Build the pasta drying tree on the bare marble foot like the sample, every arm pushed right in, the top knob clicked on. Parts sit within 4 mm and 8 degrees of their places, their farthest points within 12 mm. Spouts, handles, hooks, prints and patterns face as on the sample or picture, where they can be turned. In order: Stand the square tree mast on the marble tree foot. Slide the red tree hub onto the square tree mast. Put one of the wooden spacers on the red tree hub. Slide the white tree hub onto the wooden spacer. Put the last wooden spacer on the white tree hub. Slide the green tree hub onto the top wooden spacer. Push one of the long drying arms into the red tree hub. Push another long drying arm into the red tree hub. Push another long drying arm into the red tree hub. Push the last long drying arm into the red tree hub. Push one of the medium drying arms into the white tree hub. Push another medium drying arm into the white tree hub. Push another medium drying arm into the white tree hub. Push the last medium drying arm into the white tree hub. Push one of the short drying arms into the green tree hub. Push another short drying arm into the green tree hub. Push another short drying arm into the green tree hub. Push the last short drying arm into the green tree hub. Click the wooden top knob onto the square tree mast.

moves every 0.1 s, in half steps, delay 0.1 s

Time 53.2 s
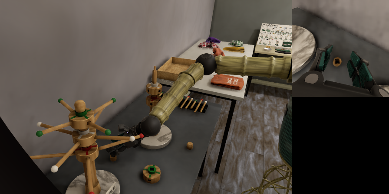C528 R463669435428566519525500597055e580591510

hold
hold
R501498502
hold
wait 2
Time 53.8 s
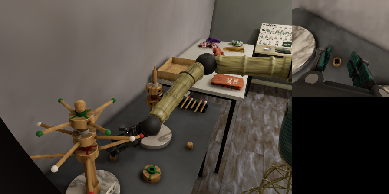C528 R464668435428566518525500597055e580591510

R497508500
R496518501
R494532502
R491540501
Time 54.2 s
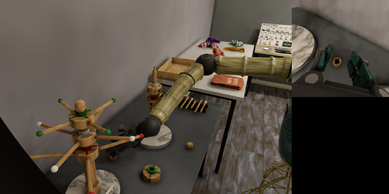C528 R463670435428566518525500597055e580592510

R491542501e498530487
R491538501e499530488
R494526502e499522491
R498516501
